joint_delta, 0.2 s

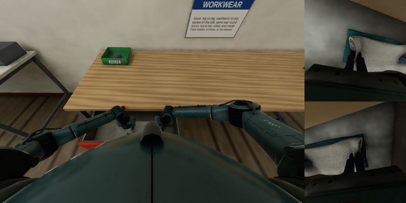R joints 56 22 -104 80 61 -50 69, 405 -54 709, 4 18 -98, 1 -98 -18, 7. L joints 32 34 -67 86 51 -63 46, 402 144 711, 3 -20 -98, -1 -98 20, 9. Torso joints 463. Base. Head 0 52. Camera 104 0 1384, 62 0 -79, 0 -100 0

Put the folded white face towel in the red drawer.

R497494498489499498498498 L499496496494491500502496 B500500500
